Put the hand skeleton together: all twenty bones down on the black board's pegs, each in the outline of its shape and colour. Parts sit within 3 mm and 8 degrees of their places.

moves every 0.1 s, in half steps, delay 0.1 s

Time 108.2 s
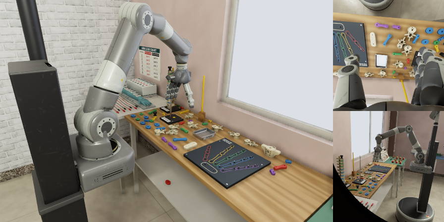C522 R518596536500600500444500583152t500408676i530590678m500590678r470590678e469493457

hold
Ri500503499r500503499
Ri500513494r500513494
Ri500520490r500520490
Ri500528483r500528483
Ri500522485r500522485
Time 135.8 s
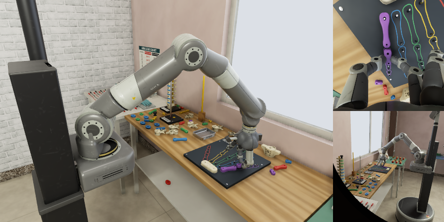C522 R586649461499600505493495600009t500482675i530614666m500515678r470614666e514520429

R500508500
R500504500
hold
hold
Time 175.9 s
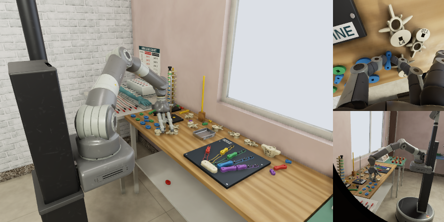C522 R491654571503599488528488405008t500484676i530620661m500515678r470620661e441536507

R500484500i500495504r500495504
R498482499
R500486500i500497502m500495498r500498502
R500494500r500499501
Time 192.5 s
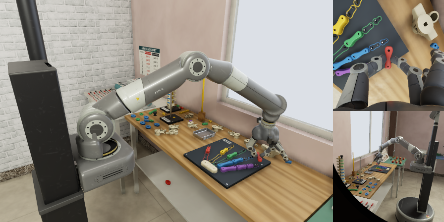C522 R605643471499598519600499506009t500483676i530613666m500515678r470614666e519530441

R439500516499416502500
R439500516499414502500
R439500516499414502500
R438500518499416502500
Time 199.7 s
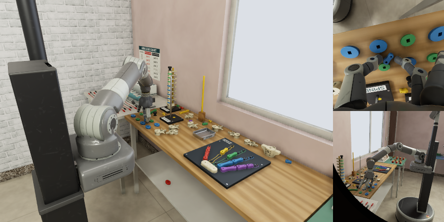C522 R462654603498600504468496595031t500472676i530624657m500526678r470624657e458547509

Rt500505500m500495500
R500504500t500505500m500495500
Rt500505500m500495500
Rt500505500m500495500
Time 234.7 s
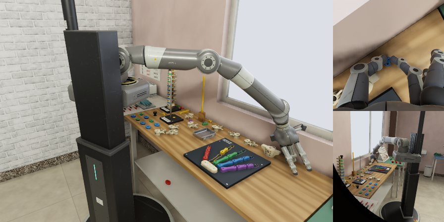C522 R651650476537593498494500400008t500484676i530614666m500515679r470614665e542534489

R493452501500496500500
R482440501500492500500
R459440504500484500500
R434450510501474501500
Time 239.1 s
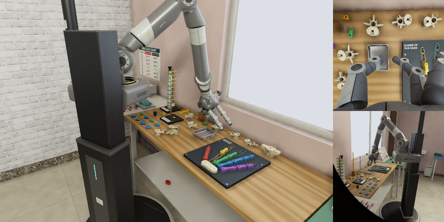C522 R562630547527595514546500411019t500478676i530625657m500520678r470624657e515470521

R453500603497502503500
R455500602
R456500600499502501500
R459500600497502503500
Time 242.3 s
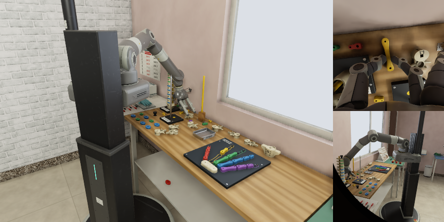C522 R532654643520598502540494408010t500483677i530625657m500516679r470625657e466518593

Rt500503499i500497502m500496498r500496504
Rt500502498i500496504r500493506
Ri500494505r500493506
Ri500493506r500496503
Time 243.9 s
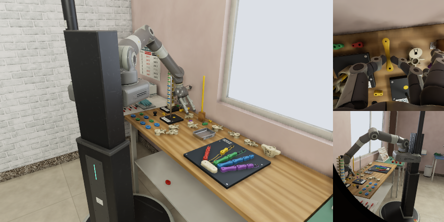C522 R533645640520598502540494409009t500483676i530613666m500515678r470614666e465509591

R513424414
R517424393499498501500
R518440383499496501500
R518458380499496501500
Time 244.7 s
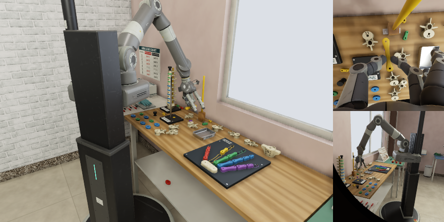C522 R540627592520598504545494411009t500483676i530613666m500515678r470614666e479475568

R518500380499498501500
R520500378499496501500
R520500381
R518500385500498500500
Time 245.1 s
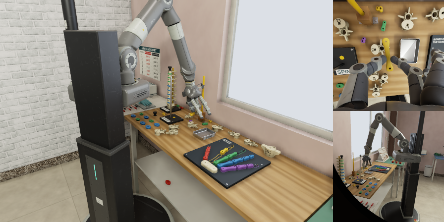C522 R544627565520598503547494412009t500483676i530613666m500515678r470614666e493468552

R517500390500498500500
R517500390499498501500
R517500390500496503500
R517500390
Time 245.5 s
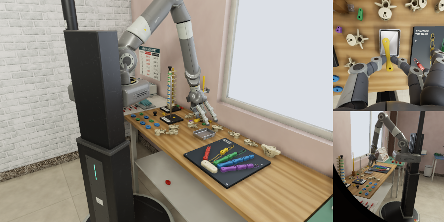C522 R548627544519598504549494413009t500483676i530613666m500515678r470614666e503465536

R517500387500498500500
R517500387
R517502387500498500500
R518510385500496500500
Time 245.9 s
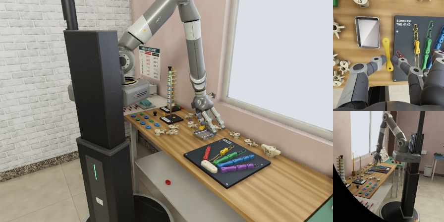C522 R552627517519598504551494414009t500483676i530613666m500515678r470614666e512464508

R518524383
R518544383500498500500
R518560388500496500500
R513568402
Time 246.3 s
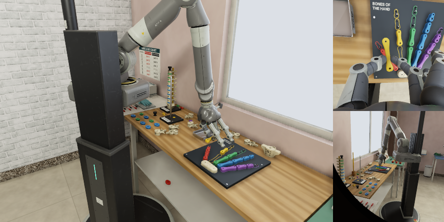C522 R556636491519598505554494416009t500483676i530613666m500515678r470614666e518473484

R510564425
R506546455
R503526480
R500508494
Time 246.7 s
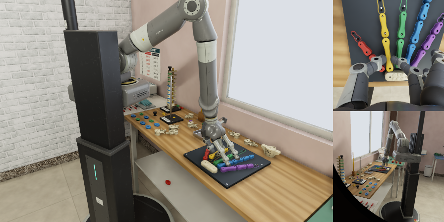C522 R558647480519598505554494416009t500483676i530613666m500515678r470614666e522482472

R500500500500498500500
R500498500
R500500500
R500502500499500499500
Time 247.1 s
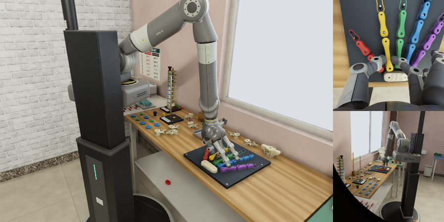C522 R558647480519598506555494416009t500483676i530613666m500515678r470614666e522483471

R501504501
R500508503
R500512500
R500512500
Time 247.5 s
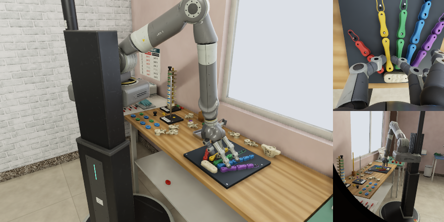C522 R558649480519598505555494416009t500483676i530613666m500515678r470614666e523484472

R500512500501498499500
R500508500
hold
R500502500
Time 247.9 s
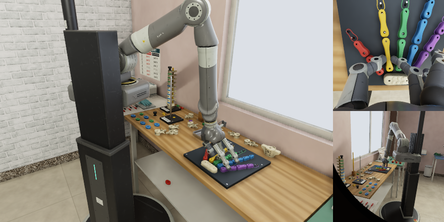C522 R558650480520598506555494417009t500483676i530613666m500515678r470614666e524486470

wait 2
R500500500t500501500m500498499
Rt500501500m500499500
R500498500t500499500m500501500
R500496500t500497500m500503500
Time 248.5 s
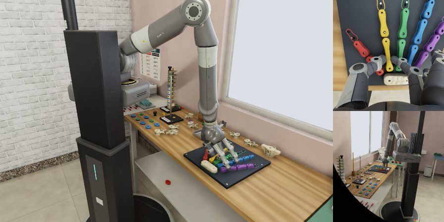C522 R558650480520598506555494417010t500483676i530613666m500515678r470614666e524486470

R501492501499500501500t500497500m500503500
R499488507497500503500t500500499m500499500
R493480521494500508500t500496500i500505496m500504500r500505496
R487474535492500514500i500508494r500508494
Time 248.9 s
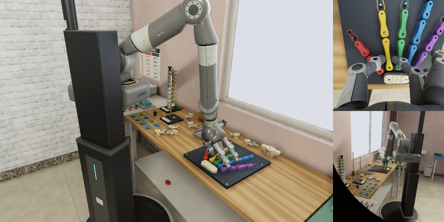C522 R557648481518598505555494417013t500481675i530614666m500517678r470614666e524483477

R483474548489498520500i500509493r500509493
R479476555487498521500r500506495e501480620
R479478561486496523500i500504497r500503497e496486612
R469480571484496527500t500499500e490492615
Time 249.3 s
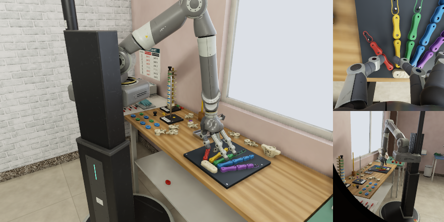C522 R554643490506600498557495418021t500477676i530622659m500521678r470623659e524479495

R462480583483494528500i500501499e486498622
R451480592483492525500e479500620
R445484592484490521500e473502609
R441488591486490517500i500503497e468502595
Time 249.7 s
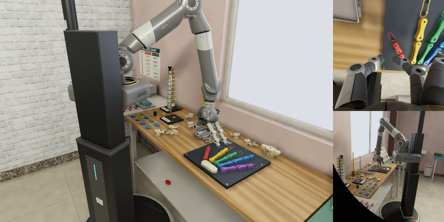C522 R545639507488598487561497421022t500476676i530623659m500521678r470624657e521477519

R436490589487488513500
R434492589492486508500
R431492586494484506500
R429494582497484503500
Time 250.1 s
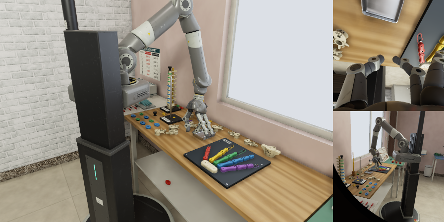C522 R529636529481595476569496428022t500476676i530622660m500521678r470624657e510476543

R429496582499484501500i500504496
R428496583499482499500
R425496581500482497500
R425498581503480494500i500503497e438490548
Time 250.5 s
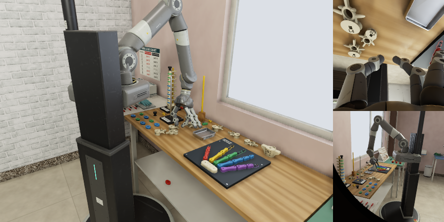C522 R514635547485595471578494438022t500476676i530622660m500521678r470624657e496475556

R424498579504480496500
R424498579504478496500
R425498581506478494500
R425498581506478494500i500503497
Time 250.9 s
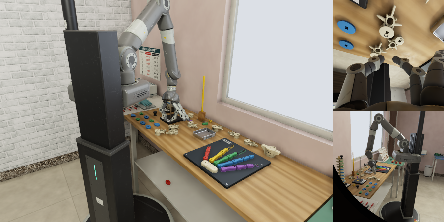C522 R497635564493596472587492451022t500476676i530621660m500521678r470624657e480473566

R427498579507476496500
R428498581507476496500
R426498582507474496500i500503497
R431500583508474497500
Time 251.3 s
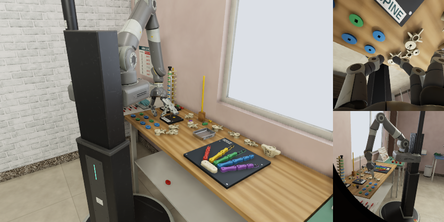C522 R481634582502597476594490467022t500476676i530620661m500521678r470624657e463473573

R436500586508472497500i500503497e448508516
R446500588510470499500i500503497
R456500592511470500500i500503497
R477502596513470501500i500503497
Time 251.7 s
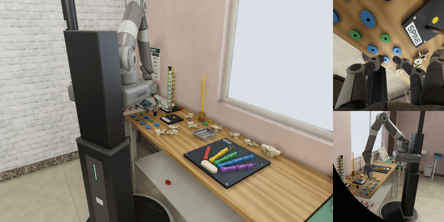C522 R468634602508598484599490488022t500476676i530618663m500521678r470624657e453475576

R503504596513470504500i500503497
R538508586513472507500i500504496
R568512574511476508500
R586518558510484510500i500506495
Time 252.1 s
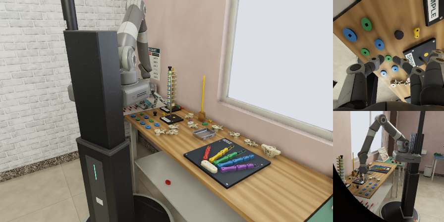C522 R471636622507600494599493510022t500476676i530615665m500521678r470624657e462481579

R593524545508488508500
R583534532507492507500
R568542523504494507500i500505496
R547544513503496506500i500505496
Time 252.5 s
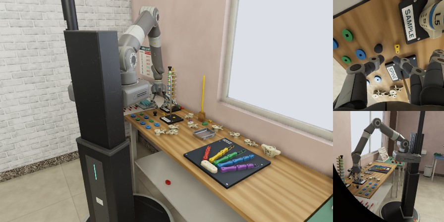C522 R487641631502600498598498518022t500476676i530618663m500521678r470624657e475488579

R525540506i500505496
R511530500i500504496
R506518500i500503497
R503508500
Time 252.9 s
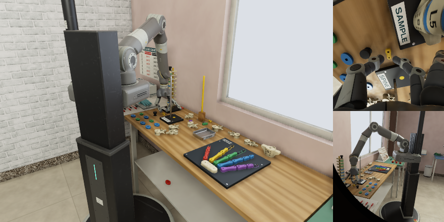C522 R494650633500600499598501520022t500476676i530623659m500521678r470624657e483498581

hold
R499500499
hold
hold
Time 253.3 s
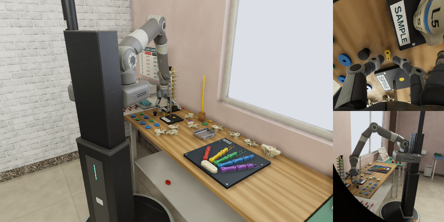C522 R494650633500600499598500520022t500476676i530624657m500521678r470624657e483498581

R500508500
R499518499
R499522499
R500518500t500503500m500497500
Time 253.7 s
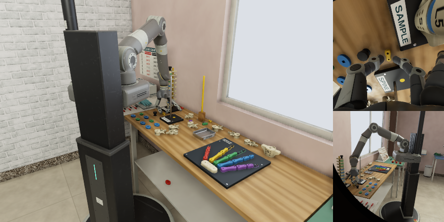C522 R494652633500600499598500520022t500476676i530624657m500521678r470624657e483499582

R500510500t500505500m500495500
Rm500495500
R500504500t500505500m500495500
Rt500505500m500495500
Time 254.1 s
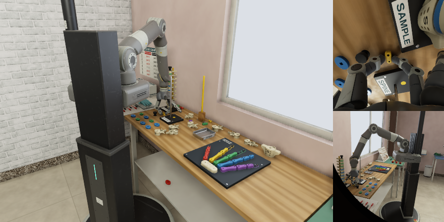C522 R494654633499600500598501520015t500479676i530624657m500517678r470624657e483501583

Rt500505500m500495500
Rt500505500m500495500
Rt500502499i500499501m500496498r500499501
Ri500495505r500495504
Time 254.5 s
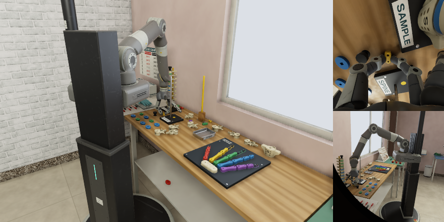C522 R494654633499600500598501520009t500482676i530624657m500514679r470624657e483501582

R501502499i500493506r500493506
R501496499r500493506
R501488499r500494505e507490493
R500480500i500496503r500495503e506484492
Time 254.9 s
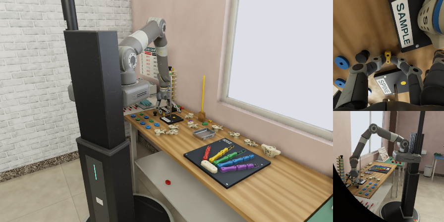C522 R494654633500600499598500520009t500481676i530618663m500514678r470618663e484500582

R500484500
hold
Ri500497502r500500501
hold
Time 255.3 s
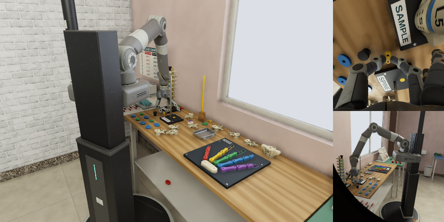C522 R494651633500600500598500519009t500481676i530615665m500514678r470613665e484498581

hold
R500494500m500497499r500501499
R500488500500498500500r500503497
R499476496500496500500
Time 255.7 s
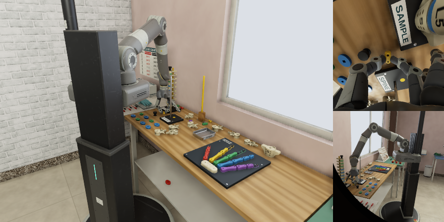C522 R494650633500600500598500520009t500481676i530613666m500514678r470614666e483497581

R496466490500492500500r500499500
R492454480499482501500
R486448466496470501500
R480448449496456501500
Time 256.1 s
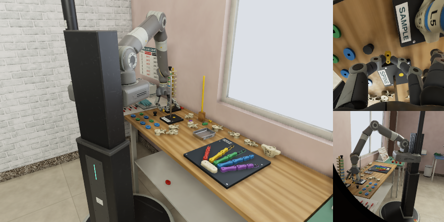C522 R492642629499600499595501530009t500481676i530613666m500514678r470614665e483488576

R473452436494442503500
R475458426494432503500
R479462422496428504500
R483464421497428506500
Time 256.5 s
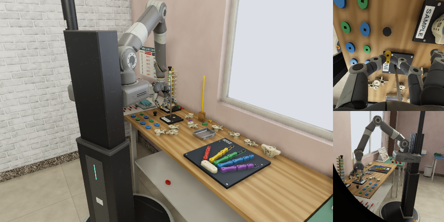C522 R487632615499600496572503569009t500481676i530613666m500514678r470614665e485476566

R490466419496428507500
R503470418497428508500
R516474417497428511500
R531480412497432511500
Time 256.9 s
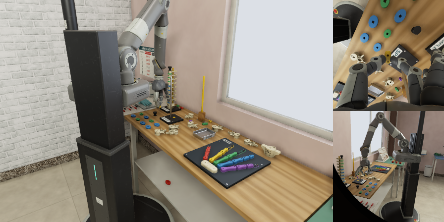C522 R486625597497600494524506597009t500481676i530613666m500514678r470614665e491468553

R547486411496436513500e564492422
R558496414496444513500e565502424
R568504418496454510500e559508429
R574510424497462508500e551512438
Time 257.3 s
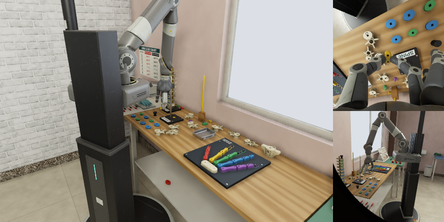C522 R496622578492599490477508597009t500481676i530613666m500514678r470614665e504467536

R576514429499470507500e545514443
R581516431499476504500e542516446
R581518433499480501500
R581520436499482501500
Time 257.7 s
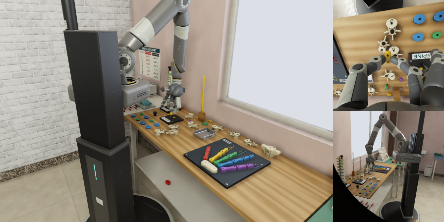C522 R511625564490599488458507590009t500481676i530613666m500514678r470614665e512469527

R581522436500486503500
R582522438501488501500
R582522438501488499500
R581522439503490497500
